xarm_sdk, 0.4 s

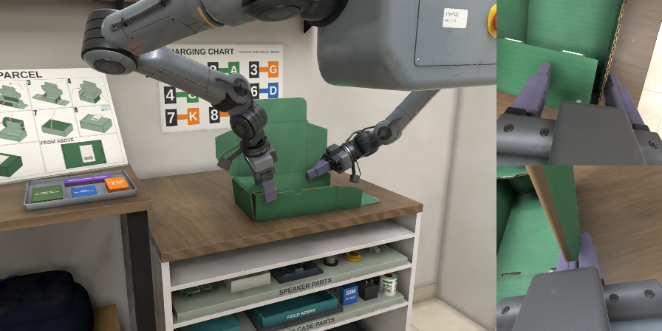R 515 -193 67, 19 91 -38, 98 -17 7, 6. L 415 30 84, 24 -36 -90, -94 16 -31, 70. Base. Camera -471 575 414, 84 -47 -25, -49 -87 -1
right.set_servo_cartesian([514.7, -192.9, 66.8, 169.0, -67.2, 90.1])
right.set_gripper_position(55)
left.set_servo_cartesian([415.1, 30.3, 84.4, -161.0, -17.4, -105.3])
left.set_gripper_position(630)
base.move(0.0, 0.0, 0.0)

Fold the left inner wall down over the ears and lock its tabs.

right.set_servo_cartesian([514.4, -192.3, 66.4, 168.7, -67.0, 90.6])
right.set_gripper_position(0)
left.set_servo_cartesian([416.7, 27.7, 83.3, -161.5, -17.9, -105.9])
left.set_gripper_position(593)
